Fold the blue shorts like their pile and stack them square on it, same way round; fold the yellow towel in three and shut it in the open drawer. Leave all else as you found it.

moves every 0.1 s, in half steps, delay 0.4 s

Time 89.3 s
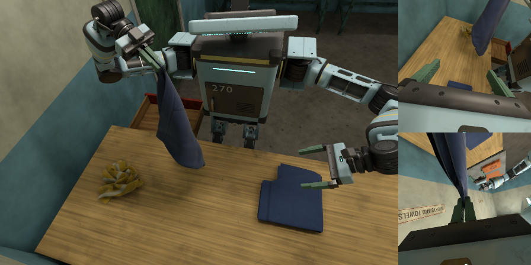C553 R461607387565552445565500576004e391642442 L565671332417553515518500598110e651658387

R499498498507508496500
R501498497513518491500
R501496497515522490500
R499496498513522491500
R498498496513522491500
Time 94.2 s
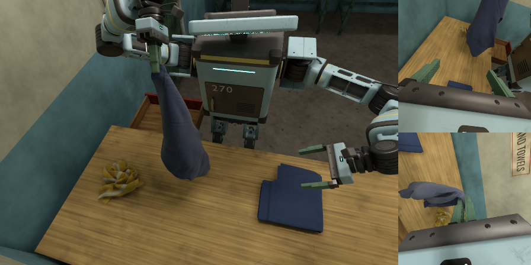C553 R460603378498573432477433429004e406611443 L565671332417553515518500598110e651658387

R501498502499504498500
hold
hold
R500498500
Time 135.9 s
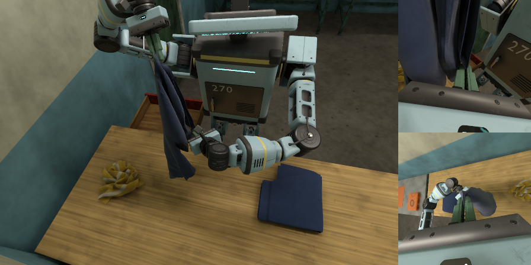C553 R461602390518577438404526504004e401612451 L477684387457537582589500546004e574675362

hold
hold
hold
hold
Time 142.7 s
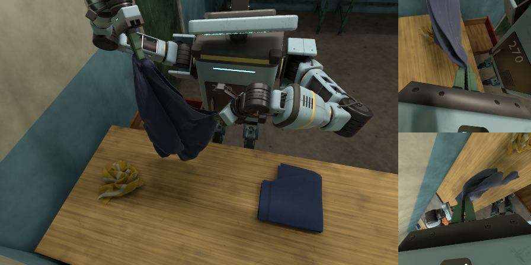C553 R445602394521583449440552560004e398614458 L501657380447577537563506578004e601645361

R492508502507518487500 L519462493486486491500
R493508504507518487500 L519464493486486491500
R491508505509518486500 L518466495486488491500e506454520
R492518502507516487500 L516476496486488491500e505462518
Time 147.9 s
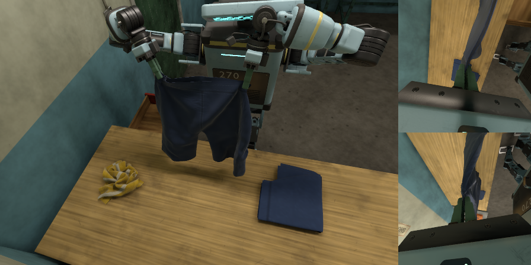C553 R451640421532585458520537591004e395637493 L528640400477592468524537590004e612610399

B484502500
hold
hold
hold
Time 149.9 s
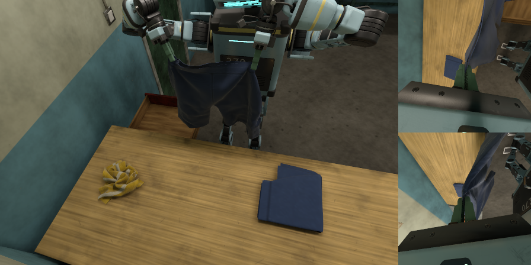C553 R460640443532585458520537591004e406637518 L538641422477592468524537590004e623610424

hold
hold
hold
hold
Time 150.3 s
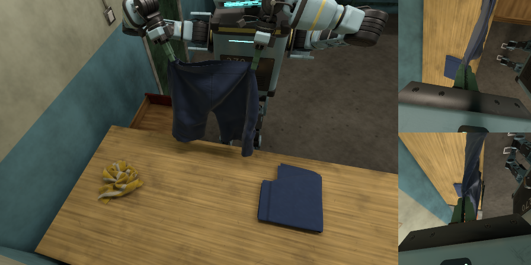C553 R460640443532585458520537591004e406637518 L538641422477592468524537590004e623610424

hold
hold
hold
hold
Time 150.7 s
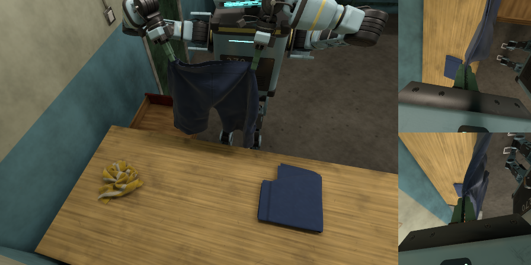C553 R461640443532585458520537591004e406637518 L538641422477592468524537590004e623610424

hold
hold
hold
hold
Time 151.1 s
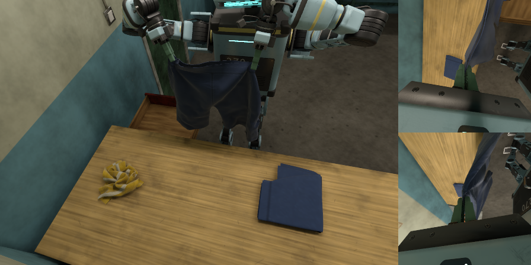C553 R461640443532585458520537591004e406637518 L538641422477592468524537590004e623610424

hold
hold
hold
hold
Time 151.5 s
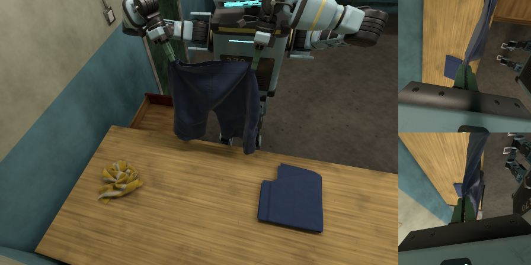C553 R461640443532585458520537591004e406637518 L538641422477592468524537590004e623610424

hold
hold
hold
hold
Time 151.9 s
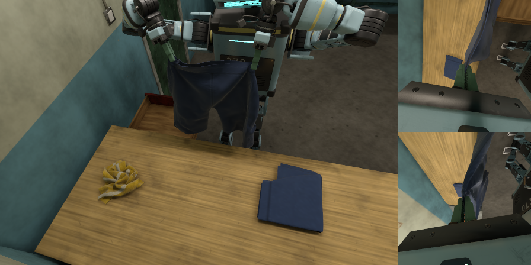C553 R461640443532585458520537591004e406637518 L538641422477592468524537590004e623610424

hold
hold
hold
hold
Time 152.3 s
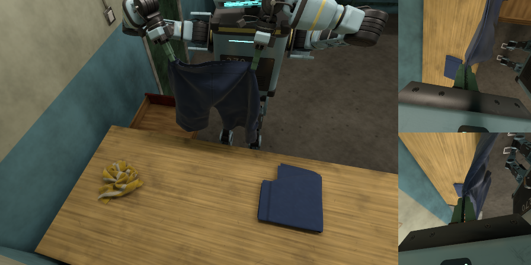C553 R461640443532585458520537591004e406637518 L538641422477592468524537590004e623610424

hold
hold
hold
hold
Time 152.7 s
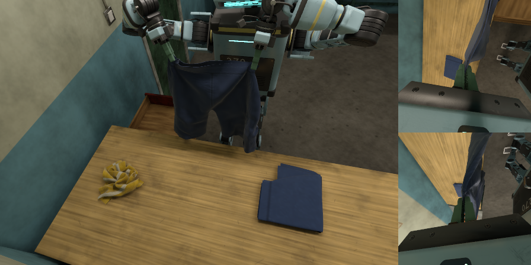C553 R461640443532585458520537591004e406637518 L538641422477592468524537590004e623610424

hold
hold
hold
hold
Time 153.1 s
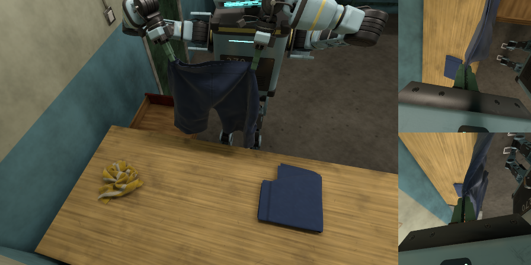C553 R461640443532585458520537591004e406637518 L538641422477592468524537590004e623610424

hold
hold
hold
hold
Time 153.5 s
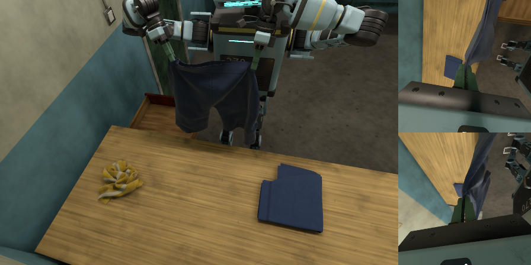C553 R461640443532585458520537591004e406637518 L538641422477592468524537590004e623610424

hold
hold
hold
hold
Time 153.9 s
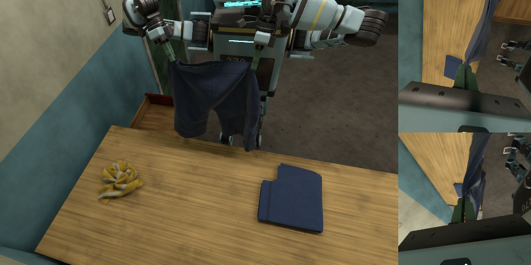C553 R461640443532585458520537591004e406637518 L538641422477592468524537590004e623610424

hold
hold
hold
hold
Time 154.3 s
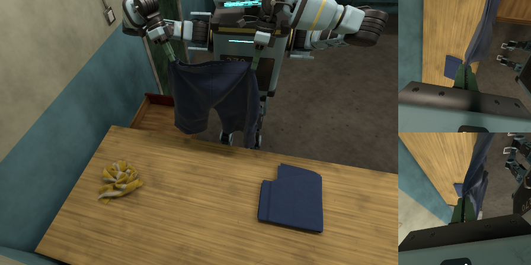C553 R461640443532585458520537591004e406637518 L538641422477592468524537590004e623610424

hold
hold
hold
hold
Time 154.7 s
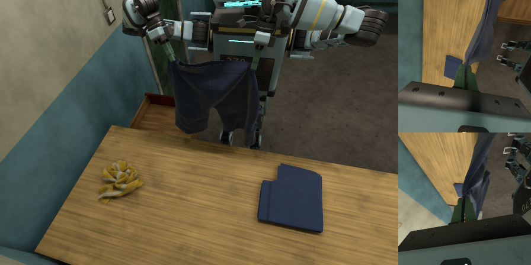C553 R461640443532585458520537591004e406637518 L538641422477592468524537590004e623610424

hold
R493502504 L499500503499504507500
R488506506498500501500 L498504505498506514500
R486510507 L497510504500506518500
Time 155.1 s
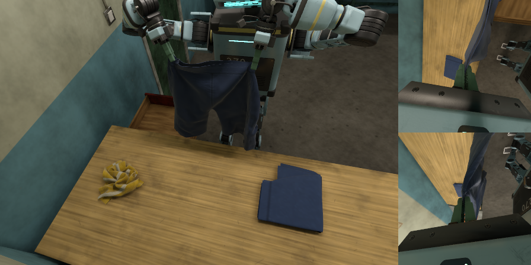C553 R461640443532585458520537591004e406637518 L538641422477592468524537590004e623610424

R486512507500502500500 L496514502502508517500
R484514504500502500500 L498514501502508517500
R484516504 L498514501502508517500
R487520505 L496518502
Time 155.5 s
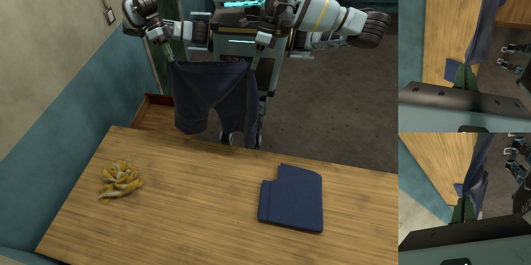C553 R459641444532585457520538590004e405638520 L537642422470590468524539589004e625612423

R489524505 L496524505
R488526506 L496526505
R488526506 L496526505
R489526505 L496526505
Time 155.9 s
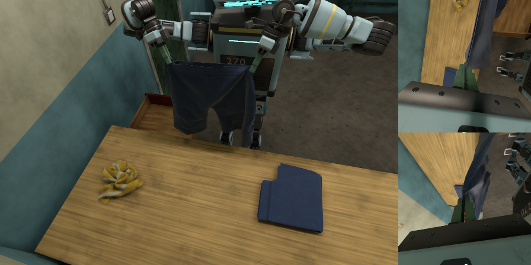C553 R456645445532584457521538590004e404641523 L536645422457586472524541588004e632618421

R489526505 L497526504
R489526505 L497526504
R489524505 L497524504e499502498
R493516504 L499514503
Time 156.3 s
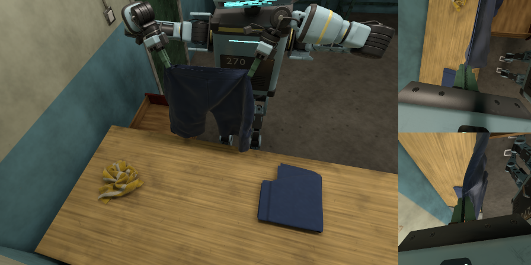C553 R454651446532584457521538590004e404645526 L535651423457586472524541588004e631621420

hold
hold
L504500498
hold
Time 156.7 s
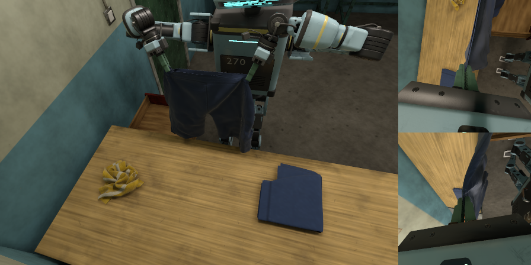C553 R452656447533584457521538590004e404648530 L534656424457586472525541588004e631622419

hold
R493506486 L498506483
R487514471 L494514467
R484518461 L492518459
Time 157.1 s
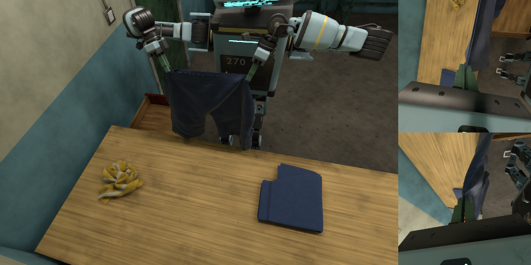C553 R452656447533584457521538590004e403649530 L534657424457586472525541588004e631622419

R484518461 L491518460
R484516463 L492516462
R484516465 L492518463
R486518464 L492516463
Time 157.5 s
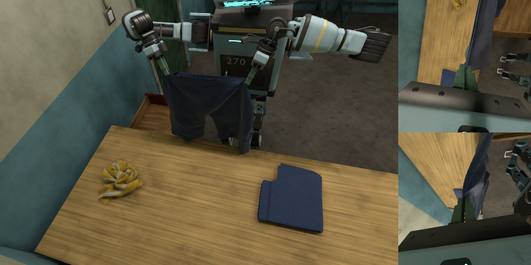C553 R450659442533584457521538590004e403648527 L532659419457586472525541588004e630625417

R486518464 L493518461500498500500
R484518463501502502500 L493518461e498510496
R484516463 L492518462
R486516464 L492516462
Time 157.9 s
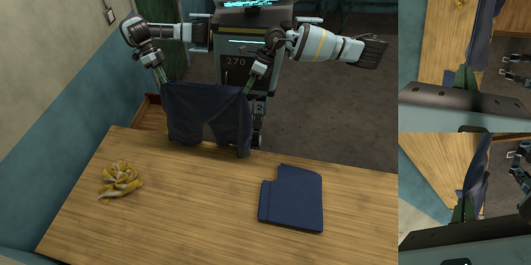C553 R448663435533584457521538590004e403648524 L530663412457586472525541588004e629628416

R485520463e502492479 L493520461
R484524461e502492479 L492522459
R483526459 L493526456
R483530457 L492530454
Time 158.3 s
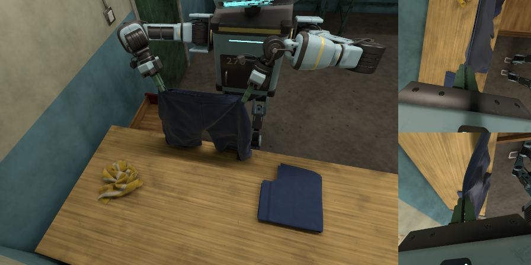C553 R445667426533584457521537590004e404647518 L528667403457586472524541588004e627632414

R484528456 L491528455
R484528456 L491530455
R484530456 L492530454
R483530459 L492530454e488514495
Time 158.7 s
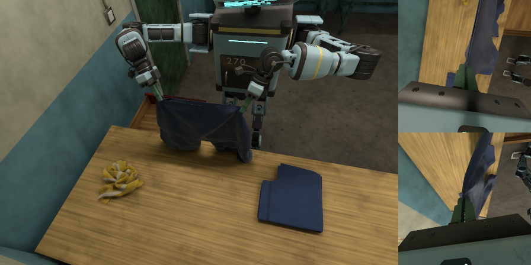C553 R443672418533585458521537590004e404646514 L526673395457586472524541588004e626635412

R483530459 L492528454e488512495
R483530457 L491528455e486516494
R484530456 L492530457e486518494
R484528456 L492528454e484518495
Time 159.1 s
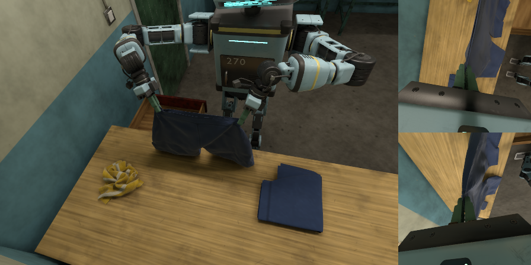C553 R440679409533585458521537590004e405647507 L523679386457586472524541588004e623640410

R484528456 L492530454e484518495
R484530456 L492530454
R483530457 L492530454
R483530457498502501500 L492528454
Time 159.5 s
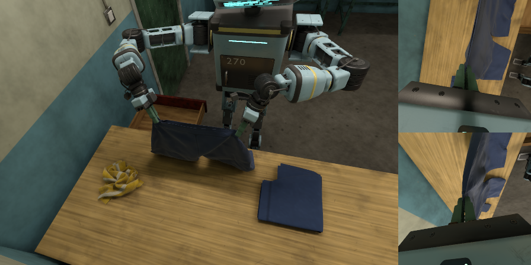C553 R437686400532585458521537590004e407648499 L520685377457586472524541588004e620643409

R484528461e514504466 L492528457
R490516476 L497518472
R494504492
hold
